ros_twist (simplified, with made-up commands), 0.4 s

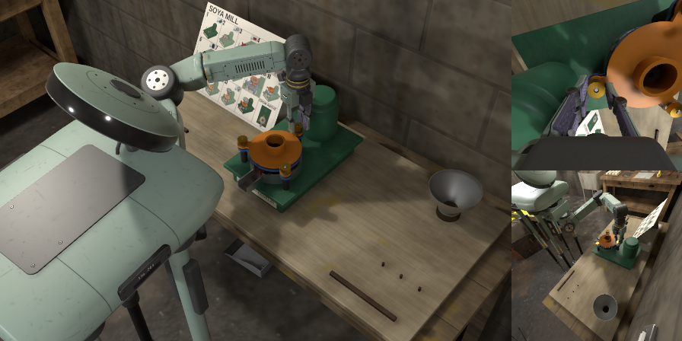R 707 -5 184, -1 0 -100, -94 34 1, 28. Base. Camera -312 -705 1285, 53 45 -72, 61 -79 -5

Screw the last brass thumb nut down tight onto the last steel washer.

twist: {linear: {x: -0.001, y: 0.002, z: -0.002}, angular: {x: -0.02, y: 0.00, z: -2.24}}
gripper: {position: 0.000}
cmd_vel: {linear: {x: 0.000, y: 0.000}, angular: {z: 0.000}}
